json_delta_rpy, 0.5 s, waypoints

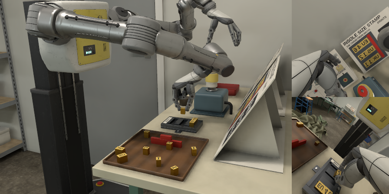R 509 35 77, -1 -1 -100, -98 -18 1, 5, tips 16 35 134, 17 64 135, 7 48 68, -11 46 60. L 592 284 304, 0 0 -100, -100 0 0, 104, tips 9 10 133, 25 -112 135, 6 -113 135, -11 -113 131. Base. Camera 902 -974 435, -46 84 -28, 88 47 -4

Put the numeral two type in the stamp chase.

{"right": {"position": {"x": 6.3, "y": 11.5, "z": -24.5}, "rotation": {"roll": 0.5, "pitch": -0.6, "yaw": -10.4}, "grip": 0.00, "thumb": {"thumb_x": 1.8, "thumb_y": 14.7, "thumb_z": -4.8}, "index": {"index_x": 2.8, "index_y": -14.3, "index_z": -5.4}, "middle": {"middle_x": -0.1, "middle_y": 0.0, "middle_z": -0.1}, "ring": {"ring_x": 0.0, "ring_y": -0.3, "ring_z": -0.3}}, "left": {"position": {"x": 0.1, "y": 0.1, "z": -0.1}}, "base": {"forward": 0.2, "left": 0.1, "turn_left": 0.0}}
